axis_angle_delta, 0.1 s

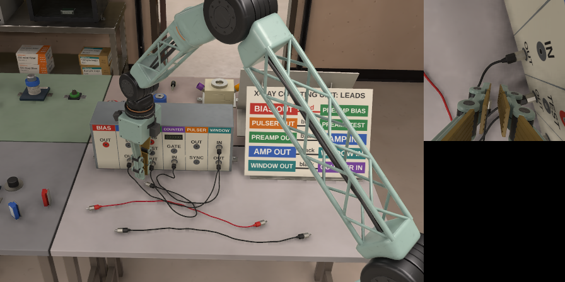R 673 -568 52, 5 -6 -100, -40 -91 3, 14. Camera 431 693 1087, 1 -81 -58, -100 -3 2

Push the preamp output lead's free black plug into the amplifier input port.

position: 0.0 0.0 -1.1; rotation: 0.98 -0.18 0.09 0.4; gripper: 2.3
